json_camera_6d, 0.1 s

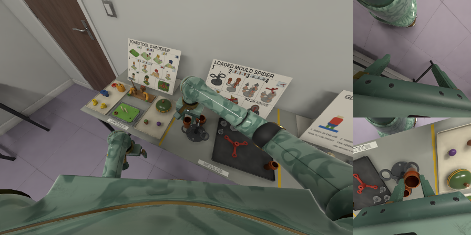R 55 10 589, 0 55 84, -91 -35 23, 39. L -231 208 649, 0 55 83, -100 -4 3, 110. Base. Camera 660, 0 -55 -83
{"right": {"position": [0.055, 0.010, 0.589], "rotation": [-0.419, 0.758, -0.499, -0.908, -0.353, 0.226], "gripper": 0.039}, "left": {"position": [-0.231, 0.208, 0.649], "rotation": [-0.053, 0.833, -0.551, -0.999, -0.045, 0.029], "gripper": 0.110}, "base": [0.000, 0.000, 0.000]}

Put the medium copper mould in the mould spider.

{"right": {"position": [0.056, 0.012, 0.591], "rotation": [-0.419, 0.758, -0.500, -0.908, -0.353, 0.226], "gripper": 0.000}, "left": {"position": [-0.231, 0.209, 0.648], "rotation": [-0.053, 0.833, -0.550, -0.999, -0.044, 0.029], "gripper": 0.110}, "base": [0.000, 0.000, 0.000]}
